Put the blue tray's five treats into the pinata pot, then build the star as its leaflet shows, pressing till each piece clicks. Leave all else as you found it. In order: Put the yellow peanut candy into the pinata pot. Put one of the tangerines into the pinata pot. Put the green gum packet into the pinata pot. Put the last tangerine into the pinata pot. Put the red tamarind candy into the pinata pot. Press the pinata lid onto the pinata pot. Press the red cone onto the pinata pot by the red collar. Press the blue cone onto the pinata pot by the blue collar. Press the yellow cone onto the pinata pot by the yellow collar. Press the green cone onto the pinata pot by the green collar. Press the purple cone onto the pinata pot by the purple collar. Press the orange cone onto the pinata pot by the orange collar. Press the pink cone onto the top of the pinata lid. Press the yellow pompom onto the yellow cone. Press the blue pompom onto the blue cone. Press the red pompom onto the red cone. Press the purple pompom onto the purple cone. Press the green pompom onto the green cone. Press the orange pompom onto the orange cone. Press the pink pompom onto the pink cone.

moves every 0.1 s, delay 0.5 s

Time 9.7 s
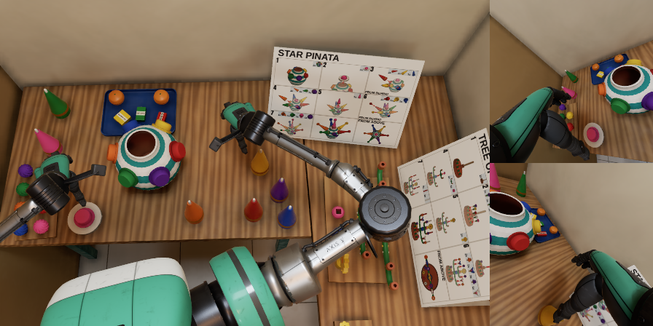C567 R492777386500600499454501589096t515488623i521606624m504606625r487607622l472604602e567712311 L398757343500600500545500411096t515512623i521394624m504394625r487393622l472396602e346731267

hold
R500497500 L500497500
R500490500e503501499 L501490499e504504502
R501481499e505501499 L501481499e507504502
R501474499501500500500e506498499 L501474498501500500500e509499501
R501472499e504496500 L500473498e509494501
R500477499e503496501 L500477499e508492500
R499479500e502496501 L500479501e508489500
R499480501e502496501 L500480501e507488499
R500480500e501496501 L500481500e507488499
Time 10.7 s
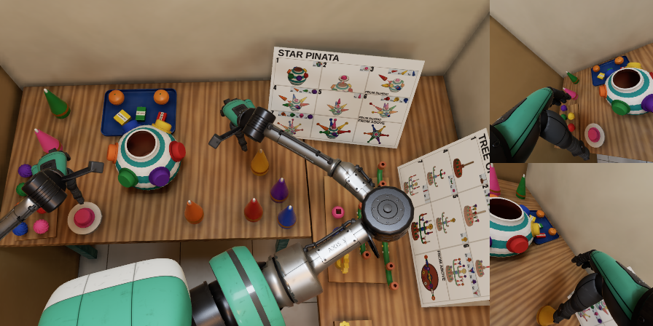C567 R492772386500600499454500589096t515488623i521606624m504606625r487607622l472604602e568712310 L398751343500600500545500411096t515512623i521394624m504394625r487393622l472396602e347732267

R500481499e501495501 L500481500e507489499
R500481499e500494501 L500481500e507489499
R500482500e499494501 L500482500e508491500
R500483501e499494501 L500484500499500500500e509494500
R500489501499500500500e499493501 L499489501e510497499
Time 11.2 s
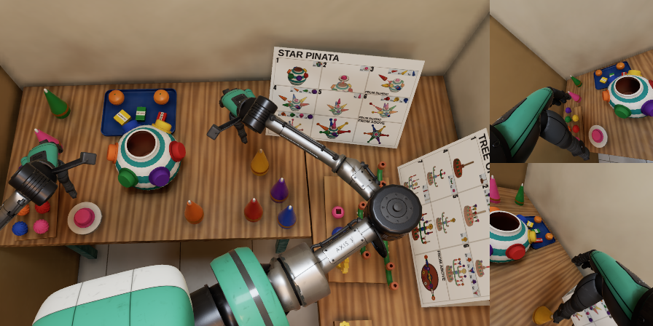C567 R492760386500600500454500589096t515488623i521606624m504606625r487607622l472604602e570710310 L398739343500600501545501411096t515512623i521394624m504394625r487393622l472396602e351727267

Le508503500
hold
hold
hold
hold
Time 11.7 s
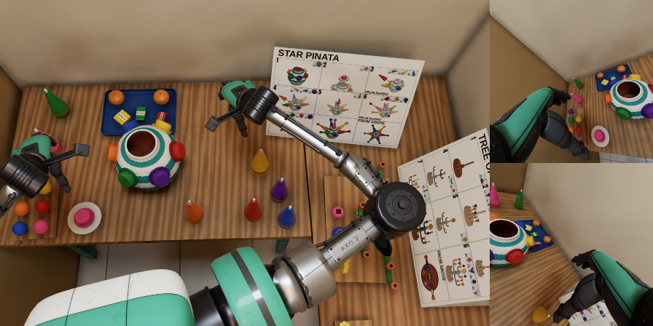C567 R492750386500600500454500589096t515488623i521606624m504606625r487607622l472604602e570707311 L398730343500600500545500411096t515512623i521394624m504394625r487393622l472396602e355722267

R499499499
R495502497500498500500
R485507492499495500500
R471511485499491500500e490525510
R458513478499487500500
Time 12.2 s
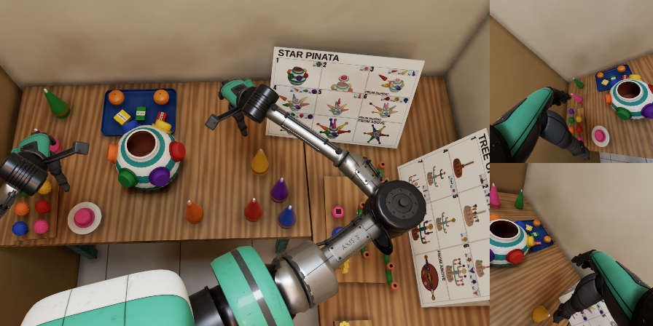C567 R492751386500600499454501589096t515488623i521606624m504606625r487607622l472604602e570706311 L398730343500600500545500411096t515512623i521394624m504394625r487393622l472396602e357723267

R448510474500484500500
R446506472500483500500
R451501474502485500500
R464498480502489500500
R480498488501494501500
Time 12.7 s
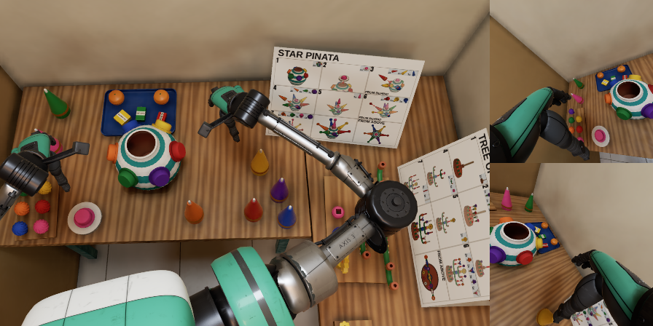C567 R484754382500600498447502585096t515488623i521606624m504606625r487607622l472604602e568712313 L398730343500600500545500411096t515512623i521394624m504394625r487393622l472396602e357723267

hold
R500499499500499500500
hold
hold
R500500500 B501500498
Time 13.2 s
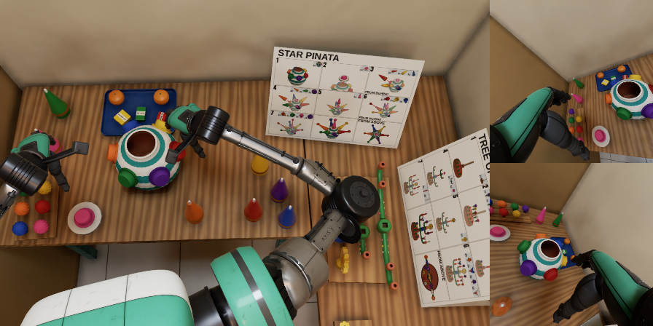C567 R461756370500600500428501569096t515488623i521606624m504606625r487607622l472604602e555729321 L398730343500600500545500411096t515512623i521394624m504394625r487393622l472396602e357723267

B506499490
B514496479
B522494467
B528492456
B533491447
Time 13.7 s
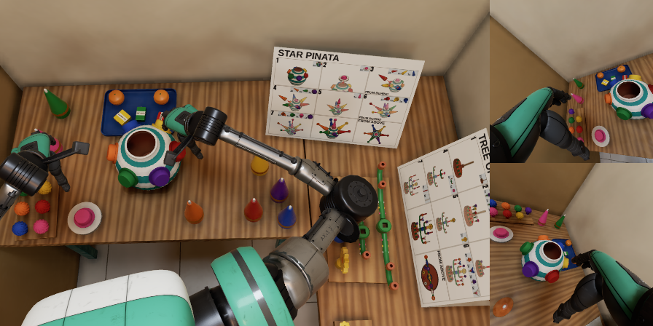C567 R461755369500600500427500568096t515488623i521606624m504606625r487607622l472604602e554729322 L398730343500600500545500411096t515512623i521394624m504394625r487393622l472396602e357723267

B537489441
B539489437
B540488436
B539489438
B536489442
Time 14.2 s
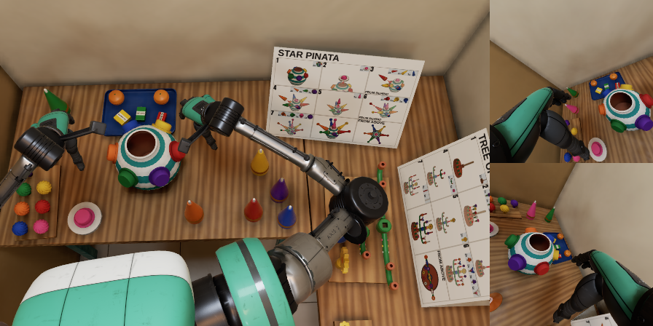C567 R472755378500600500434500575096t515488623i521606624m504606625r487607622l472604602e559729321 L407730359500600500536500407096t515512623i521394624m504394625r487393622l472396602e358723284

B532491449
B527492458
B520495469
L499499497 B511497481
hold
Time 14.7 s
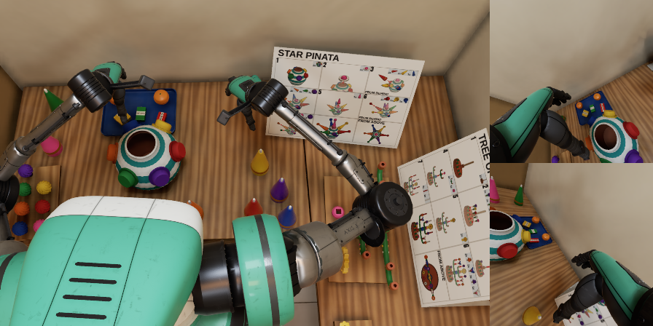C567 R499756393500600500452500588096t515488623i521606624m504606625r487607622l472604602e572729319 L431730389500600500515500401096t515512623i521394624m504394625r487393622l472396602e367723325

hold
hold
hold
hold
hold
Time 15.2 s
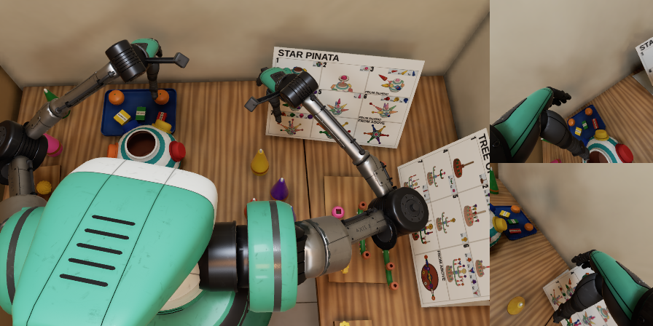C567 R515756399500600499463501593096t515488623i521606624m504606625r487607622l472604602e579729315 L447730402500600500503500400096t515512623i521394624m504394625r487393622l472396602e377723349

hold
Li501500500m501500500r500516501l500505503
Li502500500r500544493l502529507
Li502500500m502500500r502561465l507558491
Lr503546448l507557462
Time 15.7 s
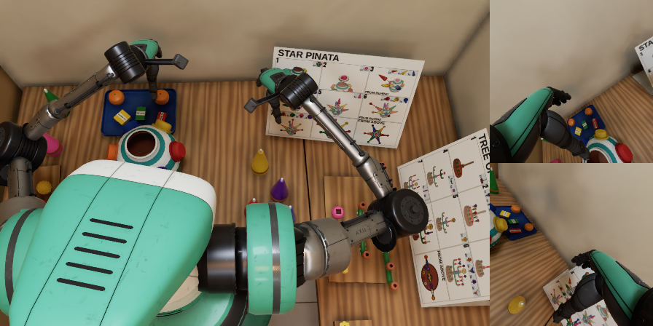C567 R515756398500600500463500593096t515488623i521606624m504606625r487607622l472604602e579729315 L447730401500600500503500400096t515512623i521394624m504394625r487393622l472396602e377723350

Ll503531453
Lr501503483l501505471
Ll500498489
Lr500499495l500499496
hold
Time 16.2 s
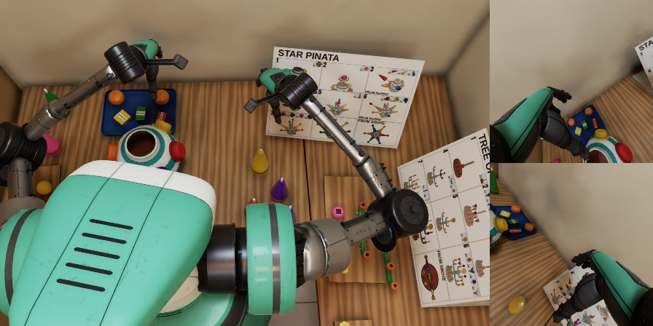C567 R514755398500600500463500593096t515488623i521606624m504606625r487607622l472604602e579729315 L446730401500600500503500400096t515512623i523394624m506394625r489452599l477445602e377723350

Ri501500500m501500500r500484501l500495502
Ri502500500r500456492l502471507
Ri502500500m502500500r502439465l506443491
Rr503454448l507443463
Rr502481459l504470455
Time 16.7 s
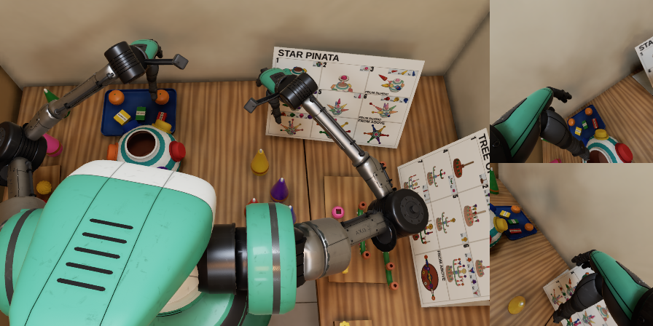C567 R514755398500600500463500593096t515488623i521606624m504606625r487607622l472604602e579729315 L446730401500600500503500400096t515512623i523394624m506394625r490460568l478461560e377723350

Rl500494469
Rl500500491
Rr500501496l501500496 L500500500t500498501i500502501m500502500
L495507502500502500500t500497501i500504501
Rr500500498 L490516505500505499500t500499500m500501500
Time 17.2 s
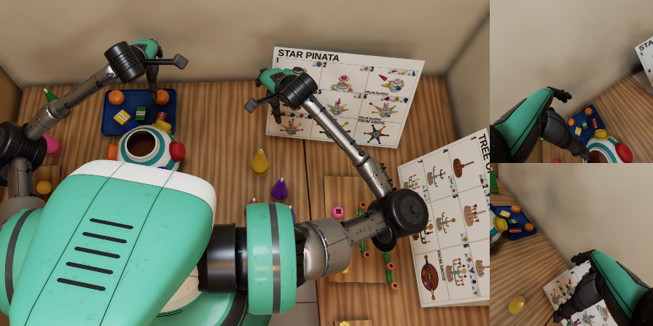C567 R514755398500600500463500593096t515488623i523606624m506606625r490540578l479539581e579729315 L446730401500600500503500400096t515512623i523394624m506394625r490460566l478461560e377723350

Rl500500499 L485523507499507498500t500496501i501503500m500504500
L484526507499507498500t500489502i500504501m500505500r500500499l501500499
L483528508500508498500t500497501i500501500m500501500r499500500l501500500
L482529508500508498500t500496500i500504500m500504500r500500501
L481530509500508498500m500505500r500500501
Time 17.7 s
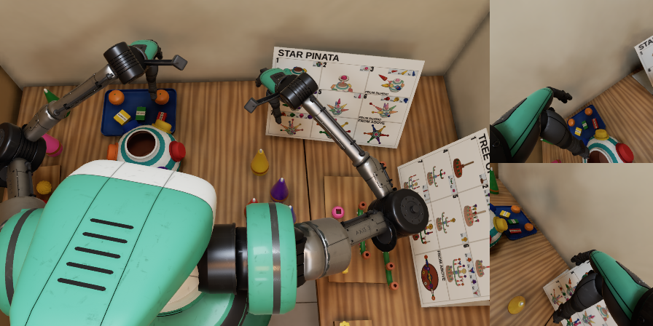C567 R515755398500600500463500593096t515488623i523606624m506606625r490540566l479539560e579729315 L445732402500600500501500400096t515510624i523398625m506395625r490460566l478461560e376724349

L480532510499508498500i500504500
L479535510499509498500t500498500i500504500m500505500
L477537511500510498500t500497500i500504500m500505500
L475540512500511498500t500497500i500504500m500505500
L473543513499511497500t500496500i500504500m500505500
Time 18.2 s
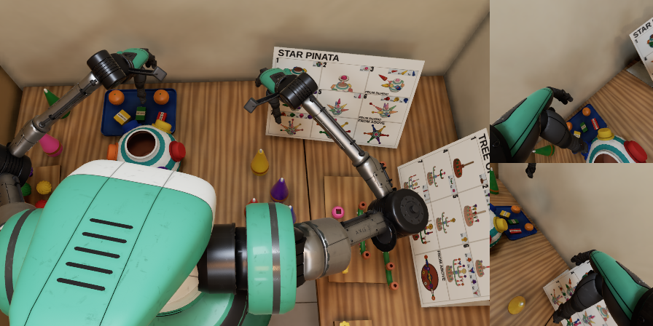C567 R514755398500600500463500593096t515488623i523606624m506606625r490540566l479539560e579729315 L437745406504600499488499401086t515503625i523403626m506401625r490460566l479461560e367730341

L471547514499512497500i500504500m500505500e489505485
L470548515500512497500t500497500i500504500m500505500
L470549515500512497500t500497500i500504500m500505500
L471549515499512497500i500504500m500504500
L470549515499512498500t500497500
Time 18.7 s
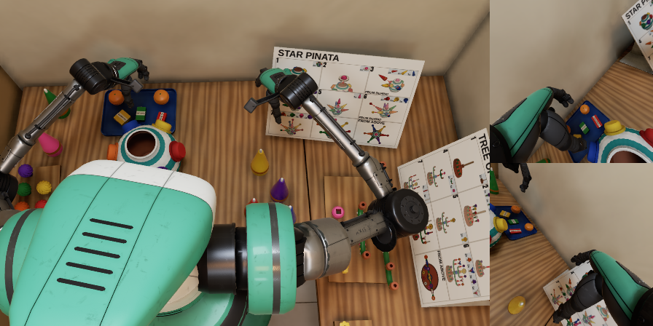C567 R514755398500600500463500593096t515488623i523606624m506606625r490540566l479539560e579729315 L426764412506600496470498405075t515499625i523409626m506409625r490460566l479461560e359736331

L471548515500512498500t500497500
L474544513500510498500t500497500
L477538511500509498500t500497500
L483527508501506499500t500495500i500503500m500503500r500500499
L488519505501504500500t500489499i500506499m500506499r500500497l500500497
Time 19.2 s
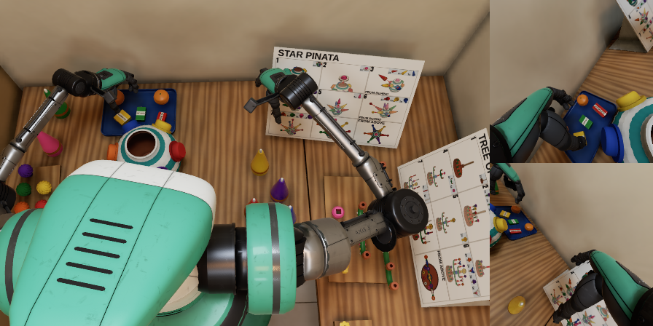C567 R514755398500600500463500593096t515488623i523606624m506606625r490540566l479539560e579729315 L411789419510599492450498413063t515495625i523416626m506416625r490460566l479461560e357739327

L494510503501503500500t500501500i501500500m501500500r500500499l500501500
L497503501t500503500i500497500m500497500r500500501l500500501
L499499500500500500500
Li500499500
L500500500
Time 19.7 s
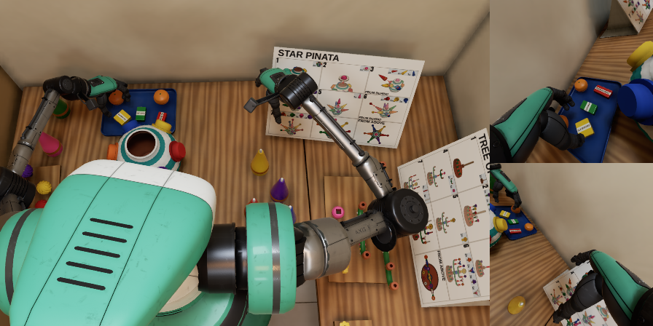C567 R514755398500600500463500593096t515488623i523606624m506606625r490540566l479539560e579729315 L400808425512599490438500422055t515489625i523418626m506418625r490460566l479461560e365744331

hold
hold
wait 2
L501509499500501500500
L502520499
L502530499500502501500
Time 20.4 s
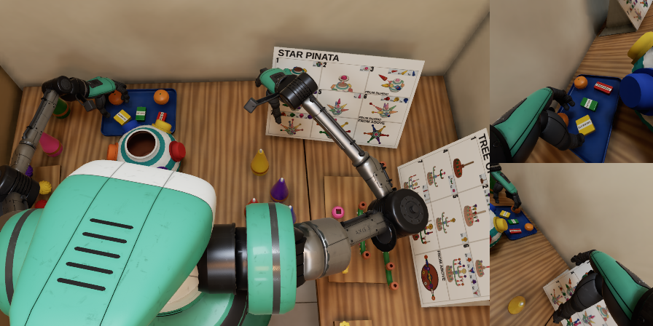C567 R514755398500600500463500593096t515488623i523606624m506606625r490540566l479539560e579729315 L399810426512599490436500423057t515489625i524417625m506417625r490460566l479461560e367744332

L501532499t500497500i500503500m500503500
L501527499t500495500i500505500m500505500
L500519500i500505500
L499509500t500496500i500505500m500505500
L500503500t500496500i500505500m500505500
Lt500496500i500505500m500505500
L500500500t500496500i500505500m500505500
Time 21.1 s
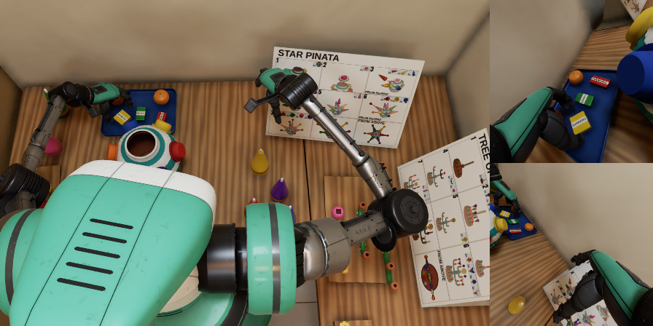C567 R514755398500600500463500593096t515488623i523606624m506606625r490540566l479539560e579729315 L400820425512599490435500424056t515489625i524418625m506417625r490460566l479461560e373747335

Lt500495500i500505500m500505500
Lt500498500i500501500m501500500
Lt500493498i499502499m500501499r500500499l500500499
Lt500488498i499504499m500504499r500500497l500500497
Lt501487497i499506498m500506498l501500497
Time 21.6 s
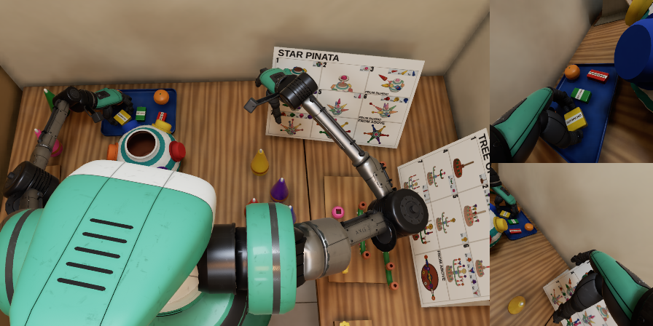C567 R514755398500600500463500593096t515488623i523606624m506606625r490540566l479539560e579729315 L400826425511599490435500424041t515482625i524426625m506426625r490460566l479461560e377748336

Lt501488498i499507499r500500497
L500498500t501487498i499508499m500507498r500500497l501499498
L500488500r500500497l501500498
L501475498i500507499r500500497l500500498
L503463493500502500500r500500497l500500498e471493486
L506456486500504500500e467490483
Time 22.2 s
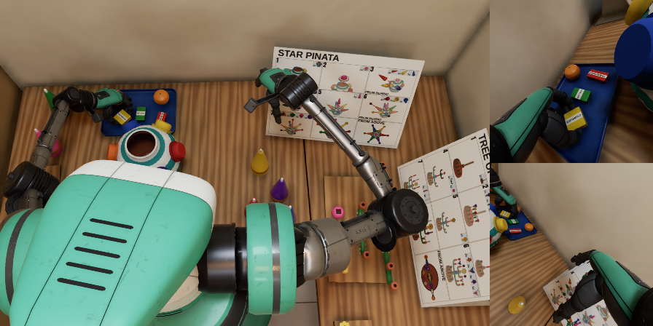C567 R514755398500600500463500593096t515488623i523606624m506606625r490540566l479539560e579729315 L400826425511599490435500424038t515480624i524427625m506427625r490460564l479461557e377748336

L509452480500506500500r500499498l500499498e467488481
L512452476500507500500e471487481
L514453474501507501500
L516454472501508501500r499499498l500499499
L520457468501508501500
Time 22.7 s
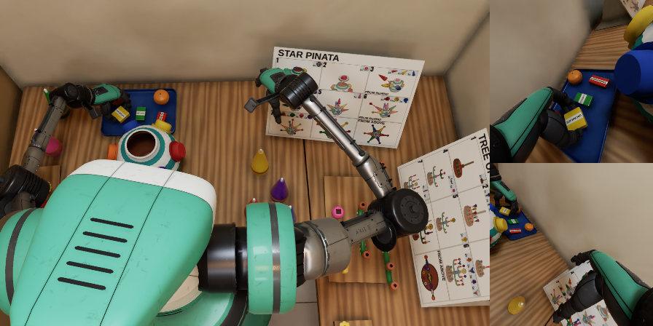C567 R514756398500600500463500593096t515488623i523606624m506606625r490540566l479539560e579729315 L400817424511599490434500425037t515480624i524428625m507428625r490460560l479460554e370746333

L523460466501509501500
L526465464502509502500t502487498r500498499
L528470462503510502500
L531474460504510502500
L531477460503510502500
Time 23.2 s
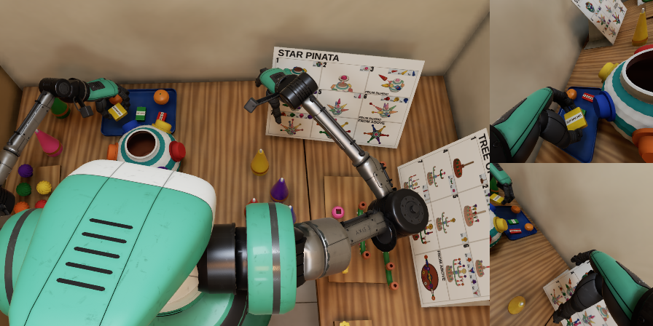C567 R514755398500600500463500593096t515488623i523606624m506606625r490540566l479539560e579729315 L406793412508599491426500433037t515480624i524428625m507428625r490459557l478459552e355740323

L528485464503509502500
L524495470503508502500
L515507481
L507514492
L501512498
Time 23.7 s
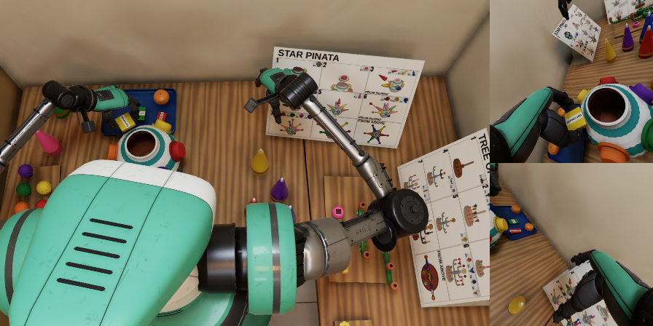C567 R514755398500600500463500593096t515488623i523606624m506606625r490540566l479539560e579729315 L419777394503600496416500445037t516480624i524428625m507428625r490457556l478458551e347735317

hold
L500500500
L501499500500501500500
hold
hold
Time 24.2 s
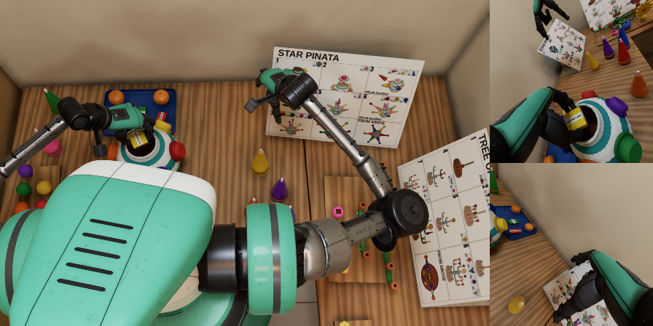C567 R515755398500600500463500593096t515488623i523606624m506606625r490540566l479539560e579729315 L428776381500600500411500454037t516480624i524428625m507428625r490457556l478458551e346735314

hold
L500504500
L500508500
L500510500
L500508501t500490498i499505499m499504499
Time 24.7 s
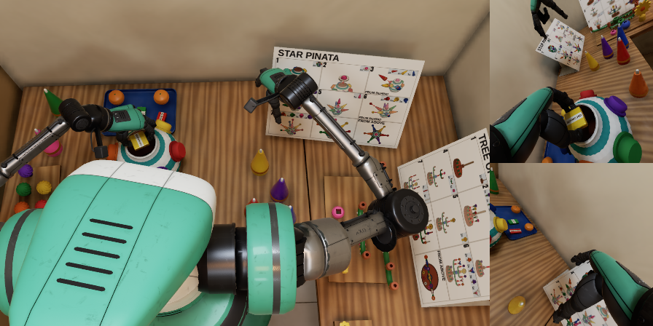C567 R514755398500600500463500593096t515488623i523606624m506606625r490540566l479539560e579729315 L428777381500600500411500455037t516480624i524428625m507428625r490457556l478458551e346735314

Lt500497500i500502500m500501500
L500501500t500501500i500499500m500499500
Lt500501500i500499500
Lt500501500i500498500m500498500
Lt500502500i500497500m500497500
Lt500505500i500494500m500495500r500501501l500501501
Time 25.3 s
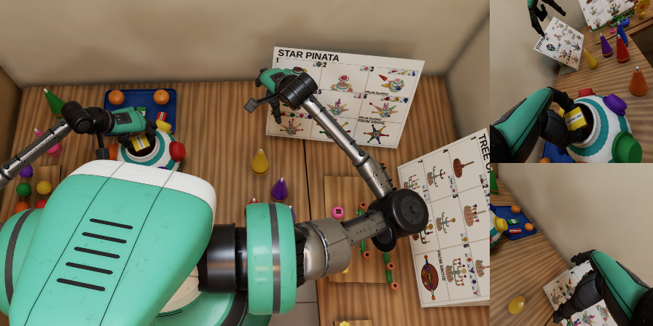C567 R514755398500600500463500593096t515488623i523606624m506606625r490540566l479539560e579729315 L428780381500600500411500455037t516481624i524428625m506428625r490457556l478458551e346736314

Lt500503500r500501502l500502504
Lr500502506l500501503
Lt499500500m500499500r500501504l501502503
L500498500m500499500r500501507l501501504
L498489503500498500500
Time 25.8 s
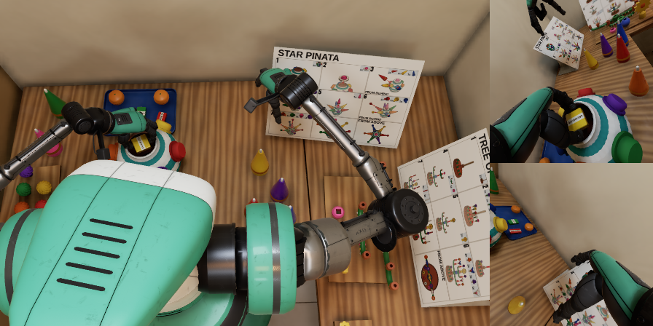C567 R514755398500600500463500593096t515488623i523606624m506606625r490540566l479539560e579729315 L428781381500600500411500455043t516483625i524425626m506425625r490457556l478458551e346737314

L495482509500496500500t500502500i500498500m500497500r500501503l500499503
L487489521500492500500i500497500r500500501l500500502
L479503532500488500500t500502500r500500501e502498506
L474513540500485500500t500504500i500497500m500497500e504501507
L472518543500484500500t500503500
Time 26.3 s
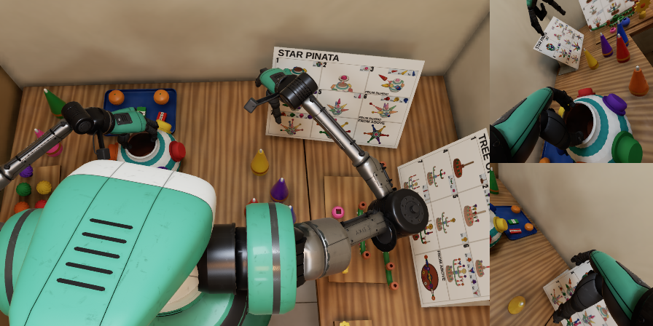C567 R514755398500600500463500593096t515488623i523606624m506606625r490540566l479539560e579729315 L428780381500600500411500455050t515486625i524421626m507421625r490459562l479461556e346737314

L472521543500483500500t500504500i500496500m500496500
L473521543501483500500
L473523542501483500500t500503500i500497500m500497500
L473525542501484501500
L473526541501484501500
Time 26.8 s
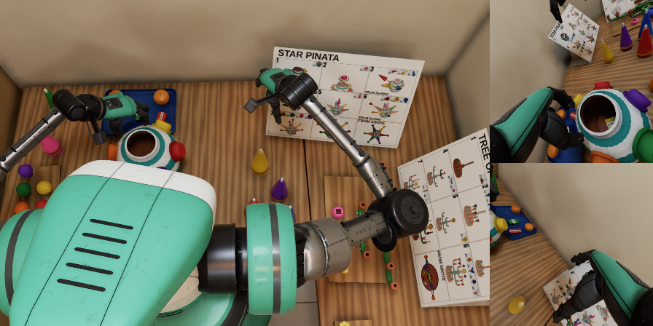C567 R514755398500600500463500593096t515488623i523606624m506606625r490540566l479539560e579729315 L421778393500600500419500441056t515489625i524417626m507418625r490460566l478461560e347735316

L475527541501484501500
L475527540501484500500
L476527538501485500500
L479523533502487501500
L483520527502490501500
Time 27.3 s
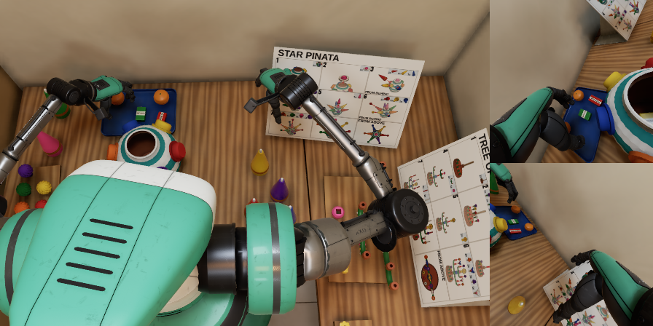C567 R514755398500600500463500593096t515488623i523606624m506606625r490540566l479539560e579729315 L407790415500600499439499420065t515493625i524413626m507413625r490460566l478461560e354740322

L487514520501492501500
L491509513501495501500
L496504507501497501500
hold
hold
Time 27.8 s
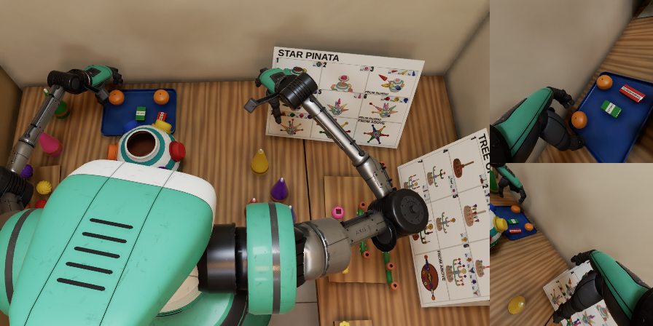C567 R514755398500600500463500593096t515488623i523606624m506606625r490540566l479539560e579729315 L395803435501600499462499408066t515494625i524413626m507413625r490460566l478461560e365743332

hold
hold
L502506501
L504513503
L506520504
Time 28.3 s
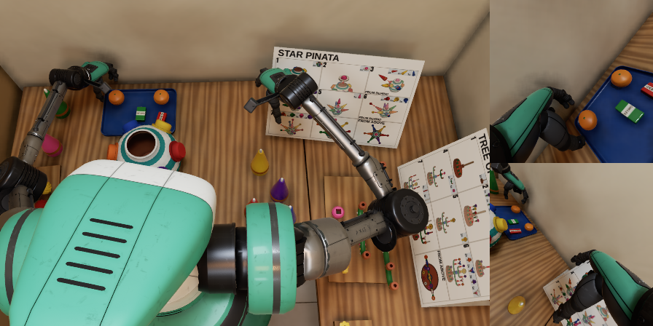C567 R514755398500600500463500593096t515488623i523606624m506606625r490540566l479539560e579729315 L391808441500600500470500405066t515494625i524413626m507413625r490460566l478461560e371742337

L506523504500501500500
L504525502
L501523501t500498500i500502500m500503500
L500518500t500496500i500504500m500505500
L500512500m500505500
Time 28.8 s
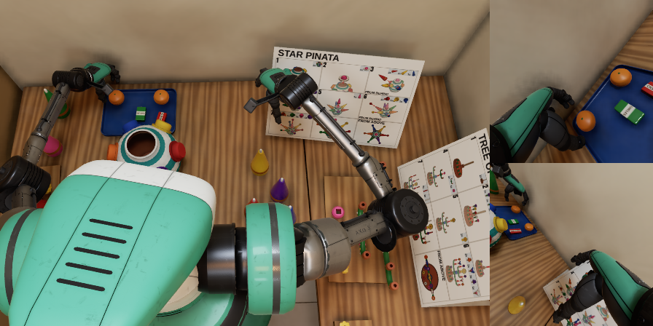C567 R514755398500600500463500593096t515488623i523606624m506606625r490540566l479539560e579729315 L392811442500600500470500405066t515494625i524413626m507413625r490460566l478461560e373743338

L500506500t500496500i500504500m500505500
Lt500497500i500504500m500505500
Lt500497500i500505500m500505500
Lt500496500i500505500m500505500
Li500505500m500505500
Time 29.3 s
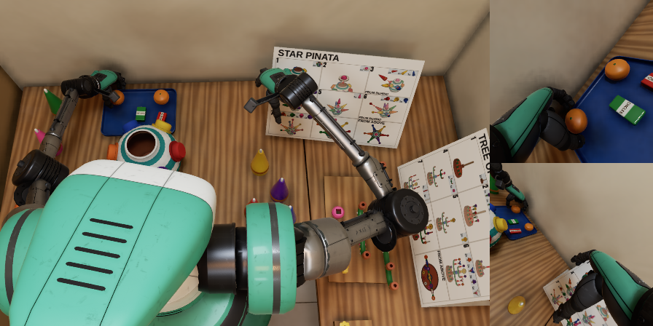C567 R514755398500600500463500593096t515488623i523606624m506606625r490540566l479539560e579729315 L394822442500600500469500405060t515491625i524415626m507416625r490460566l478461560e383744342

Lt500496500i500506500m500505500
Lt500501500i500506500m499500500
Li500506500m500499500
Lt500494499i499502499m500502499r500500499
Lt501487499i499503499m500505499r500500497l501499498
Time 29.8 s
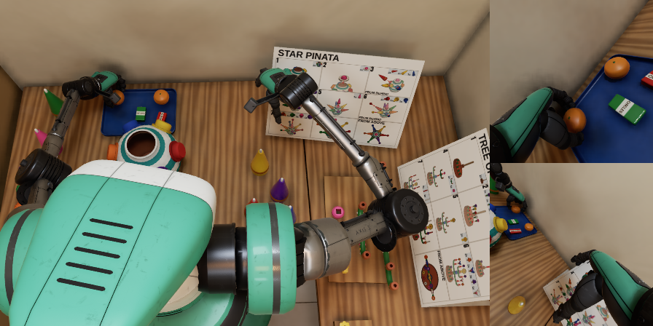C567 R514755398500600500463500593096t515488623i523606624m506606625r490540566l479539560e579729315 L394823442500600500469500405048t515486625i524422626m507424625r490460566l478461560e384744342

L500498500t501483498i499505499m500507499
L500488499t501486498r500500497l501499497
L501476497500501500500t501486498i499508499m500508498r500500497
L505466489500505500500r500500497l500500498e463499482
L510461479500509500500r500500497l500500498
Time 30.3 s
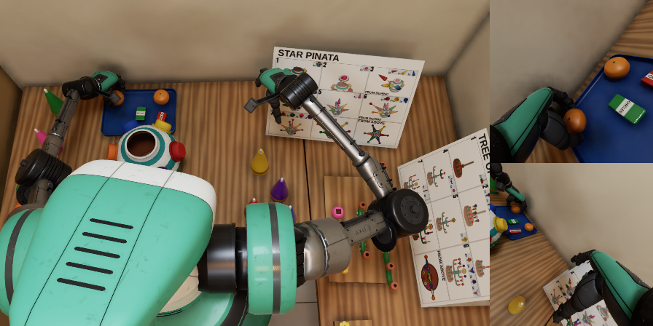C567 R514755398500600500463500593096t515488623i523606624m506606625r490540566l479539560e579729315 L394823442500600500469500405045t515486624i524427626m506426625r490460566l478461560e384744342

L514460470499512500500
L517461465499514500500r500499497l500499498
L518462463499515500500
L519463462499516499500r500499498l500499498
L520464461498516499500
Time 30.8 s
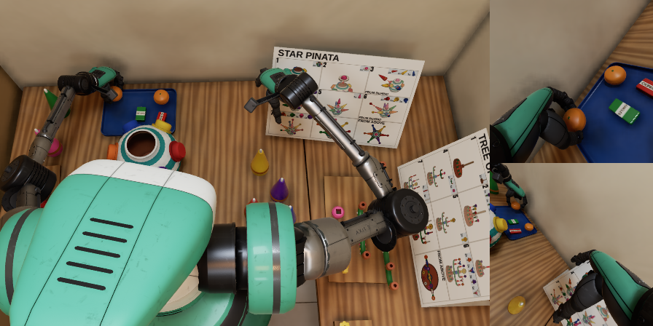C567 R514756398500600500463500593096t515488623i523606624m506606625r490540566l479539560e579729315 L395813440499600500465500406043t515484624i524427626m506426625r490460561l479460556e376744338

L521466461498516499500r499499498l500499498
L523468460499516500500
L525470459499515499500
L527472458499515499500
L527474458499515499500
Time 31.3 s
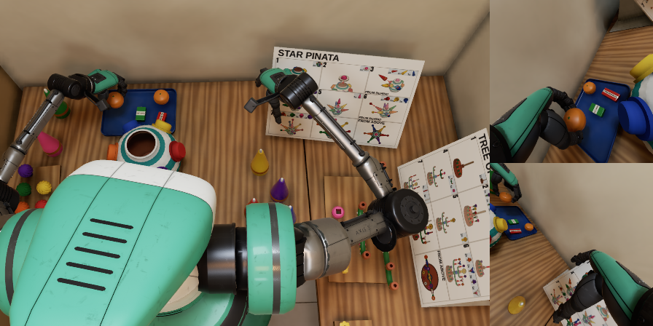C567 R515755398500600500463500593096t515488623i523606624m506606625r490540566l479539560e579729315 L403794422499600501443500418042t515484625i524427626m506426625r490459558l478459553e358741326

L528476458499515499500
L528479459499514499500e492491494
L526487463499513499500
L522496469500511499500
L514508480500507499500
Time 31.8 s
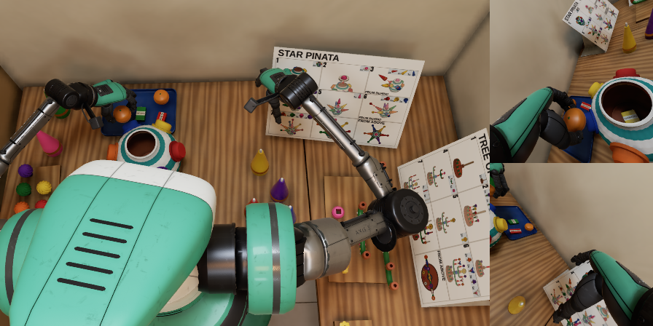C567 R514755398500600500463500593096t515488623i523606624m506606625r490540566l479539560e579729315 L415779401499600500424499435042t515484625i524427626m506426625r490458556l478458551e349736318

L506514492
L501511498499501499500
L500504500
hold
hold
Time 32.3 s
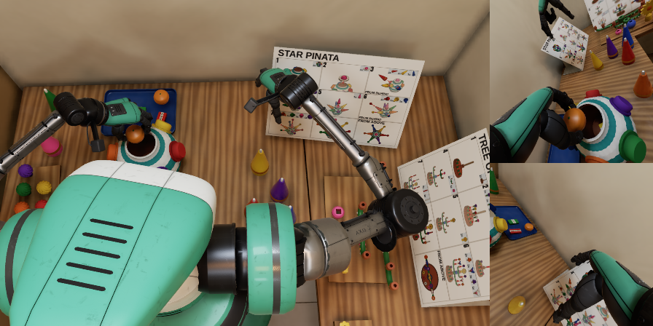C567 R515755398500600500463500593096t515488623i523606624m506606625r490540566l479539560e579729315 L427773382499600501412500453042t515484625i524427626m506426625r490458556l478458551e345733315

hold
hold
L502504501
L503508501
L503510500
L502508500t500490499i500505499m500506499r500499500
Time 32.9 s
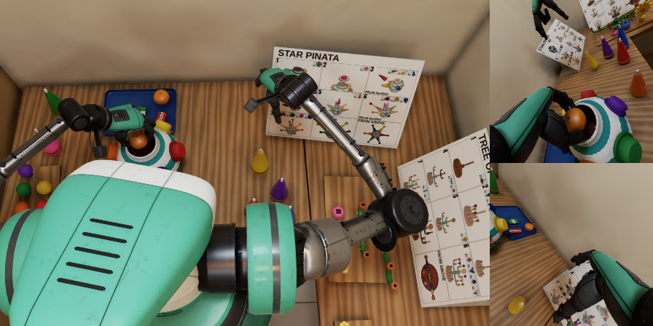C567 R514755398500600500463500593096t515488623i523606624m506606625r490540566l479539560e579729315 L428776381500600500411500455042t515484625i524427626m506426625r490458556l478458551e345735314

L501505500t500497500i500502500m500502500
Lt500501500i500499500m500499500r500501500
L500500500t500501500i500498500m500499500r500501500
Lt500501500i500498500m500498500
Lt500502500i500498500m500498500
Lt500504500i500494500m500494500r500500501l500501501
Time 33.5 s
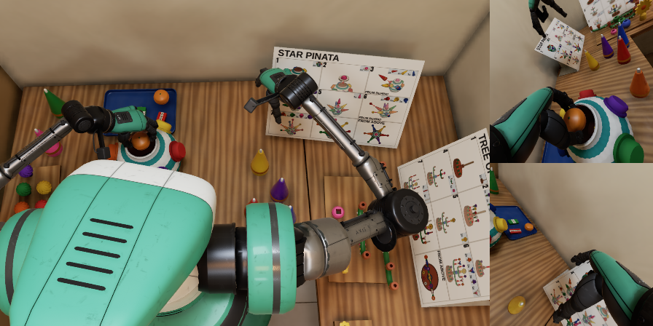C567 R514755398500600500463500593096t515488623i523606624m506606625r490540566l479539560e579729315 L429780382500600500411500455043t515484625i524427626m506426625r490458556l478458551e346736314

Lt500502500r500501504l500500503
Lt500499500r500499505l500501504
Lr500501506l501503504
L500498500t500499500l501502504
L498489503500499500500r500502503l501501503
